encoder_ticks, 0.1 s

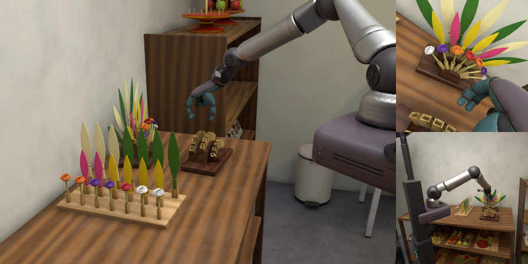R joints 31 67 46 75 -42 22 -14, 703 25 184, 0 0 -100, 87 50 0, 62, tips 15 8 124, 24 85 125, 6 85 125, -10 40 67, -22 39 59. Torso joints 824. Base. Camera -320 835 619, 74 -57 -35, -62 -79 -1
2401,2815,2577,2905,1575,2301,1889,62,15,8,124,24,85,125,6,85,125,-10,40,67,-22,39,59,824,0,0,2048

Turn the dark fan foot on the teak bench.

2408,2839,2583,2886,1574,2307,1864,62,15,8,124,24,85,125,6,85,125,-10,41,66,-21,40,59,824,0,0,2048
